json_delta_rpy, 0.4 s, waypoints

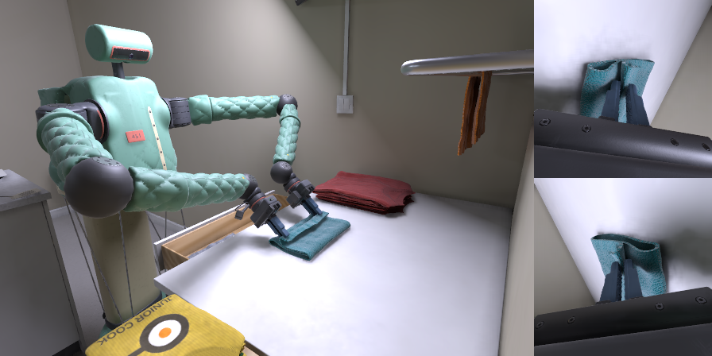R 740 6 837, 75 -13 -64, -63 12 -77, 6. L 777 207 836, 75 -14 -64, 63 -11 77, 11. Base. Camera 1134 -758 1285, -48 83 -29, 87 49 -4

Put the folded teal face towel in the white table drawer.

{"right": {"position": {"x": -7.6, "y": 1.3, "z": 3.0}, "rotation": {"roll": 0.0, "pitch": 0.0, "yaw": 0.2}, "grip": 0.28}, "left": {"position": {"x": -7.7, "y": 0.8, "z": 2.4}, "rotation": {"roll": -0.1, "pitch": 0.1, "yaw": 0.0}, "grip": 0.28}}
